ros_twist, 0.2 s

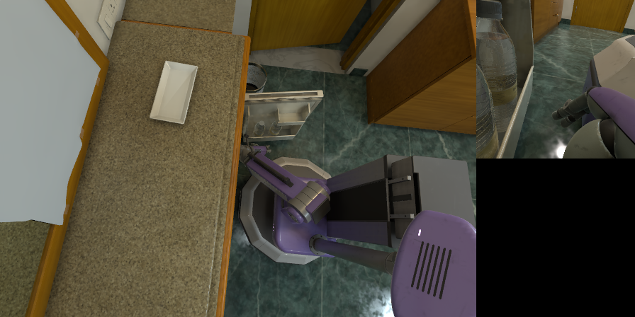R 205 -358 162, -11 -50 -86, -99 13 5, 78, tips 15 1 122, 24 94 122, 6 94 123, -8 31 78, -18 32 70. Camera 379 104 1613, -3 -25 -97, -99 -10 5

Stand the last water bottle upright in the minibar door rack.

twist: {linear: {x: 0.021, y: 0.030, z: -0.033}, angular: {x: 0.17, y: -0.10, z: 0.09}}
gripper: {position: 0.078}
thumb: {thumb_x: 0.000, thumb_y: 0.000, thumb_z: 0.000}
index: {index_x: 0.000, index_y: 0.000, index_z: 0.000}
middle: {middle_x: 0.000, middle_y: 0.000, middle_z: 0.000}
ring: {ring_x: 0.000, ring_y: 0.000, ring_z: 0.000}
little: {little_x: 0.000, little_y: 0.000, little_z: 0.000}
